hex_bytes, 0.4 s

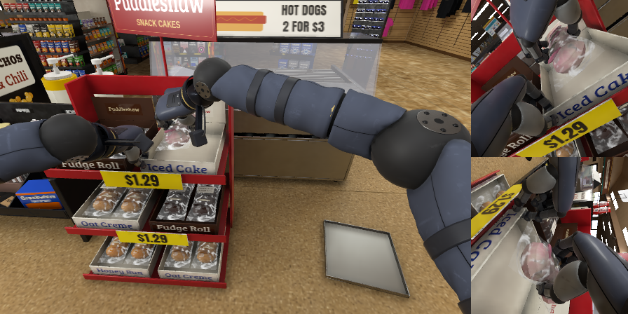R -139 269 537, 1 76 65, -100 -5 8, 34, tips 16 23 124, 21 71 125, 4 72 125, -13 67 122, -28 68 109. L -223 327 467, 2 95 31, -7 31 -95, 0, tips 15 -39 124, 16 -54 125, 6 -44 67, -10 -41 59, -22 -40 53. Camera 752, 0 56 83, 100 0 0

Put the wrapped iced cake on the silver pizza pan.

8067C97B9800800800ACF7F57EE8048008008008008008008008008008008008007FF800800800800800FFF800800800800800800800800800800800800800800800
